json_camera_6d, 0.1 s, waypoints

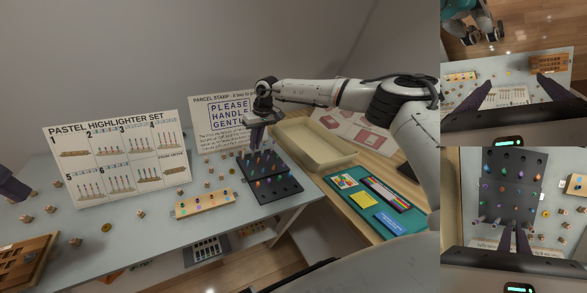R 152 -1 654, 0 75 67, -95 21 -23, 12. L -398 91 226, 0 74 67, -94 22 -24, 128. Base. Head -19 42. Camera 1312, 0 -74 -67
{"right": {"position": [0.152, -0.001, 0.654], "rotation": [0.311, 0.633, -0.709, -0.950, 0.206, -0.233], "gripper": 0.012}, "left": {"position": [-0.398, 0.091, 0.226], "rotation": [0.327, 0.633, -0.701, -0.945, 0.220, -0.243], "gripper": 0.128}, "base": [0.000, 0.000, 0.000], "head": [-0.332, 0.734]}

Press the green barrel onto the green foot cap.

{"right": {"position": [0.151, -0.037, 0.620], "rotation": [0.309, 0.639, -0.704, -0.951, 0.205, -0.231], "gripper": 0.000}, "left": {"position": [-0.399, 0.092, 0.225], "rotation": [0.328, 0.633, -0.701, -0.945, 0.220, -0.243], "gripper": 0.128}, "base": [0.000, 0.000, 0.001], "head": [-0.329, 0.733]}
